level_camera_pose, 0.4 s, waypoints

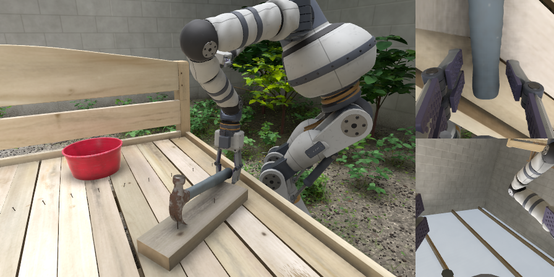R 12 77 1212, -41 7 -91, 89 24 -38, 120. L 58 410 809, -5 99 -11, -89 0 45, 48. Camera 470, 0 33 94, 100 1 0
R503519553459507409589524462120 L514602452495599489411500545048

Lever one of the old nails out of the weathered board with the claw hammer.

L515603452494599488410500545048
